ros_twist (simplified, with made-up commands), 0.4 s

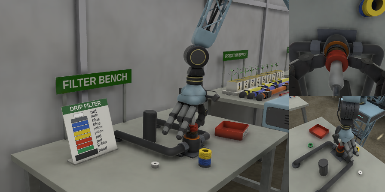R 440 232 89, 0 0 -100, -5 100 0, 39, tips 0 -32 158, 30 121 161, 0 30 160, -30 124 157. Camera -202 1107 448, 70 -68 -21, -69 -72 1

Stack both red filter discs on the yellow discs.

twist: {linear: {x: 0.001, y: -0.001, z: 0.037}, angular: {x: 0.00, y: 0.00, z: 0.00}}
gripper: {position: 0.022}
thumb: {thumb_x: 0.000, thumb_y: 0.012, thumb_z: -0.004}
index: {index_x: 0.000, index_y: -0.030, index_z: 0.025}
middle: {middle_x: 0.000, middle_y: -0.018, middle_z: -0.008}
ring: {ring_x: 0.000, ring_y: -0.028, ring_z: 0.021}
